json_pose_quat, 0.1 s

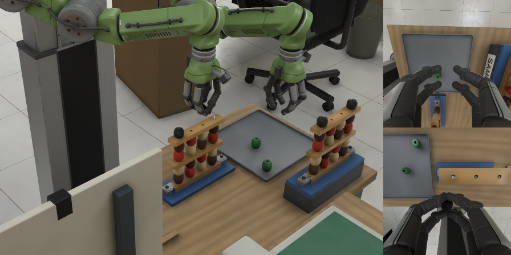R 414 72 175, 0 0 -100, 3 -100 0, 0, tips 19 -5 146, 18 4 146, -18 4 145, -18 -6 145. L 509 293 139, 0 0 -100, 100 1 0, 22, tips 19 19 147, 18 -19 146, -18 -19 147, -18 19 146. Base. Camera 1361 -853 1019, -60 57 -57, 67 74 3
{"right": {"position": [0.414, 0.072, 0.175], "rotation": [0.002, -1.000, -0.017, -0.002], "gripper": 0.000, "thumb": [0.019, -0.005, 0.146], "index": [0.018, 0.004, 0.146], "middle": [-0.018, 0.004, 0.145], "ring": [-0.018, -0.006, 0.145]}, "left": {"position": [0.509, 0.293, 0.139], "rotation": [0.000, -0.705, -0.709, 0.000], "gripper": 0.022, "thumb": [0.019, 0.019, 0.147], "index": [0.018, -0.019, 0.146], "middle": [-0.018, -0.019, 0.147], "ring": [-0.018, 0.019, 0.146]}, "base": [0.000, 0.000, 0.000]}

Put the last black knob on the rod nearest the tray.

{"right": {"position": [0.424, 0.070, 0.198], "rotation": [0.002, -0.983, -0.182, -0.001], "thumb": [0.019, 0.019, 0.131], "index": [0.018, -0.031, 0.122], "middle": [-0.018, -0.030, 0.122], "ring": [-0.018, 0.027, 0.123]}, "left": {"gripper": 0.021, "thumb": [0.019, 0.018, 0.147], "index": [0.018, -0.018, 0.146], "middle": [-0.018, -0.019, 0.146], "ring": [-0.018, 0.018, 0.146]}}
